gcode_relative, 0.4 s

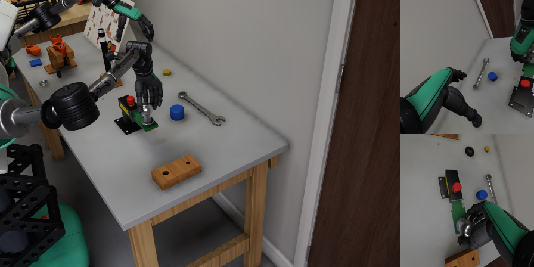R 542 -136 165, -25 -35 -90, 52 74 -43, 51, tips 15 14 125, 21 80 126, 4 80 126, -12 80 121, -28 82 110. L 601 115 302, 0 0 -100, -90 43 0, 96, tips 15 12 123, 21 -106 124, 4 -106 125, -13 -107 122, -28 -104 102. Base. Camera 286 -1305 946, 29 74 -61, 92 -39 -4

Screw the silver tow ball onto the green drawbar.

T1 G91 G1 X-2.5 Y-3.1 Z-0.1 A0.1 B-0.3 C48.7 S51.3
